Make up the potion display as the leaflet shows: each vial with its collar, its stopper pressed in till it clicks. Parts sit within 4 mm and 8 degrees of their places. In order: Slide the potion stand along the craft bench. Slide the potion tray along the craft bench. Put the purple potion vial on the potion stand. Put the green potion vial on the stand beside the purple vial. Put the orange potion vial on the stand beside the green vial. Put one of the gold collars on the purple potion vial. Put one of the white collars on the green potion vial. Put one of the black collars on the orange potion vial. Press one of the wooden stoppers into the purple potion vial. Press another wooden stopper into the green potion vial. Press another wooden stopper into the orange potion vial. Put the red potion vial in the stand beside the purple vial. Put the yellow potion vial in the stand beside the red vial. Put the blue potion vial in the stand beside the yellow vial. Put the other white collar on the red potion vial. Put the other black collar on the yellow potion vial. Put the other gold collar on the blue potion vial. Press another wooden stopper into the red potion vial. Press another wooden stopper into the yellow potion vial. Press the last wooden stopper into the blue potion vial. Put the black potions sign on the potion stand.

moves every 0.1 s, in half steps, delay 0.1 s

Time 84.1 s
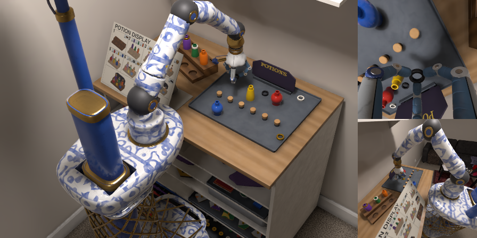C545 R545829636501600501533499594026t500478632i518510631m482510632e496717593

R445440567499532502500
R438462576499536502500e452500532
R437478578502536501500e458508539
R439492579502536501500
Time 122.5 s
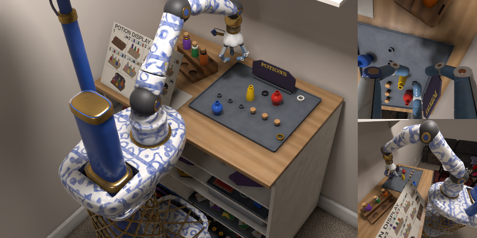C545 R547818649499600500585501553036t500474632i522513632m478513632e490719601

R580502432
R580502432
R580506432
R583510432
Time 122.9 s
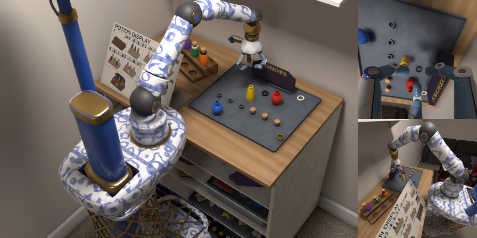C545 R564818634499600500585501553036t500474632i522513632m478513632e500721596

R580516432498500499500
R579520434
R574534437
R567546444
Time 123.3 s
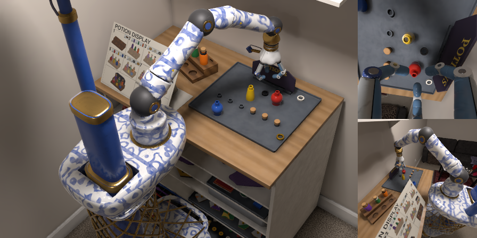C545 R581822620499600499585502553036t500474632i522513632m478513632e511727591

R548552460
R525548479
R510530493
hold
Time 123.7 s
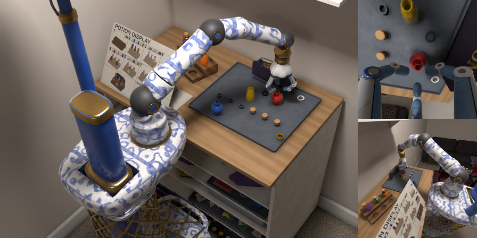C545 R590833612499600499585502553036t500474632i522513632m478513632e520735588

R500500500
hold
R499502502
R495512504501500498500
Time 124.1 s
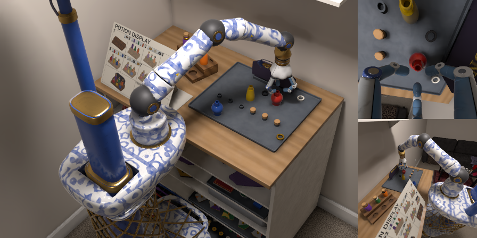C545 R590833612499600499585501553036t500474632i522513632m478513632e520736588

R493524507502500497500
R494530505
R499528502
R500518500
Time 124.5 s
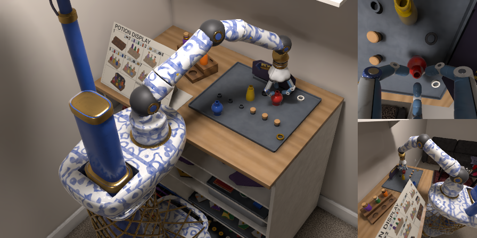C545 R589838613500600500585500553036t500474632i522513632m478513632e520736589

hold
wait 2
Rt500503500i498499500m502499500
Rt500505500i496498500m504498500
Rm504498500
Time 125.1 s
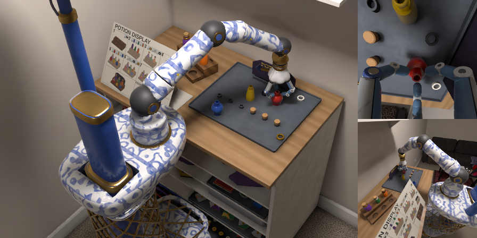C545 R589840613501600500585499553035t500475632i522513632m478513632e520737589

Rt500504500i496498500m504498500
Rt500503500i496498500m504497500
Rt500503500i496498500m504497500
Rt500503500i496498500m504497500
